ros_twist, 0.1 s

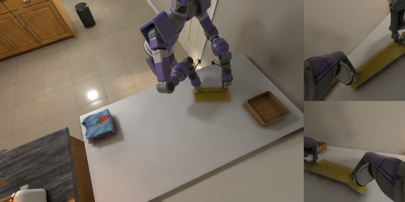R 374 -105 847, 52 10 -85, 63 -72 30, 0, tips 14 40 123, 16 56 125, 6 45 63, -10 43 56. L 502 7 848, 31 -20 -93, -61 71 -36, 0, tips 16 -40 123, 16 -56 124, 7 -45 62, -10 -43 56. Base. Camera 565 -756 1833, -37 30 -88, 75 66 -9

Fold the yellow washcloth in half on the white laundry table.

right_twist: {linear: {x: -0.033, y: 0.045, z: -0.039}, angular: {x: -0.04, y: -0.04, z: 0.08}}
right_gripper: {position: 0.000}
right_thumb: {thumb_x: 0.000, thumb_y: 0.000, thumb_z: 0.000}
right_index: {index_x: 0.000, index_y: 0.000, index_z: 0.000}
right_middle: {middle_x: 0.000, middle_y: 0.000, middle_z: 0.000}
right_ring: {ring_x: 0.000, ring_y: 0.000, ring_z: 0.000}
left_twist: {linear: {x: -0.036, y: 0.030, z: -0.040}, angular: {x: -0.07, y: -0.06, z: 0.01}}
left_gripper: {position: 0.000}
left_thumb: {thumb_x: 0.000, thumb_y: 0.000, thumb_z: 0.000}
left_index: {index_x: 0.000, index_y: 0.000, index_z: 0.000}
left_middle: {middle_x: 0.000, middle_y: 0.000, middle_z: 0.000}
left_ring: {ring_x: 0.000, ring_y: 0.000, ring_z: 0.000}
cmd_vel: {linear: {x: 0.000, y: 0.000}, angular: {z: 0.00}}
